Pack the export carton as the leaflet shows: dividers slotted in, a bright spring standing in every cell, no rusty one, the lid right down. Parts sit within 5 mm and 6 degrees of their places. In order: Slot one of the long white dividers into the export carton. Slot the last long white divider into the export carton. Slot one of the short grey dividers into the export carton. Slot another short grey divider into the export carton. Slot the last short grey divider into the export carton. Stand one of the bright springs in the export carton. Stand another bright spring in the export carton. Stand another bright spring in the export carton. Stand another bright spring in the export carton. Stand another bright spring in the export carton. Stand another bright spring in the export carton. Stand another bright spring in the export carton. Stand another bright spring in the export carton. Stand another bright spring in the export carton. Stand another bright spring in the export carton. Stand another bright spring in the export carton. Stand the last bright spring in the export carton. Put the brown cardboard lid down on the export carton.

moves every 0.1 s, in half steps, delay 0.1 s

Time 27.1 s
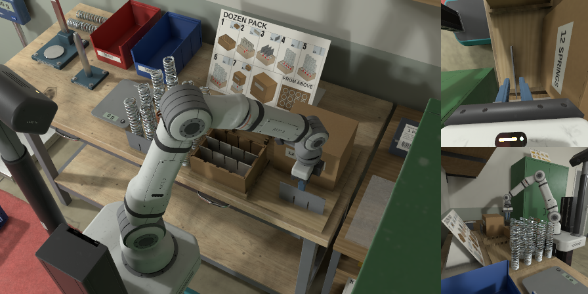C551 R548798452500600501550500587022e468689430

hold
hold
hold
R496516502
R496532502498498501500
R496544502
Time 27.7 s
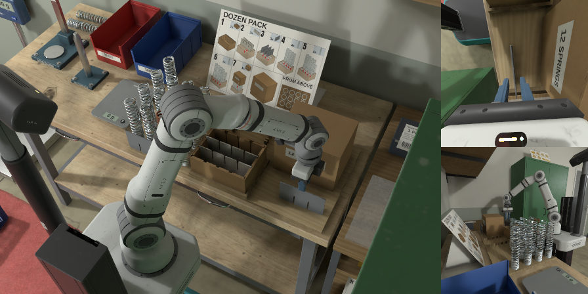C551 R548799452500600501550499587023e468690430

R496548502
R496542502
R496532502499500498477
R496520502
hold
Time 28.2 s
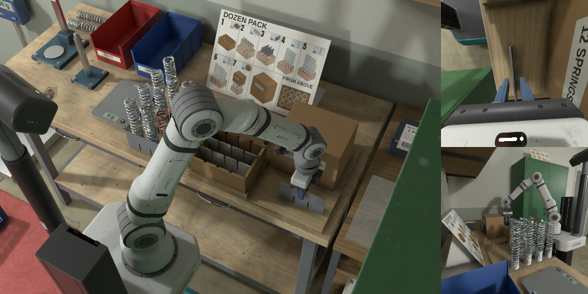C551 R548809452500600500549501587020e474692432

R498502501
hold
hold
hold
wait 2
R496484502
